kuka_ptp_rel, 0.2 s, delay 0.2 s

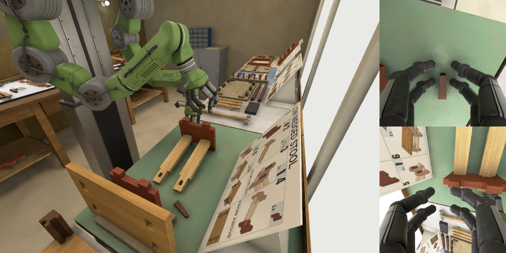R joints -31 -13 53 87 133 130 -16, 478 39 217, 34 20 -92, -94 4 -34, 25, tips 18 -21 147, 18 21 147, -18 21 146, -18 -21 146. L joints -3 -42 52 84 142 116 65, 342 185 15, 0 0 -100, -19 98 0, 26, tips 18 21 146, 18 -21 146, -18 -21 146, -18 21 146. Torso joints 777. Base. Camera 700 -485 485, -42 74 -52, 88 47 -4

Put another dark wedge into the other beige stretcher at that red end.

R: GRIP(25.5)
L: PTP_REL {A1 -0.09, A2 -0.09, A3 0.01, A4 0.09, A5 -0.01, A6 0.01, A7 0.08}
L: GRIP(12.8)
L: SET_thumb({thumb_x 0.0, thumb_y -3.0, thumb_z 0.0})
L: SET_index({index_x 0.0, index_y 2.3, index_z 0.0})
L: SET_middle({middle_x 0.0, middle_y 3.0, middle_z 0.1})
L: SET_ring({ring_x 0.0, ring_y -2.4, ring_z 0.0})
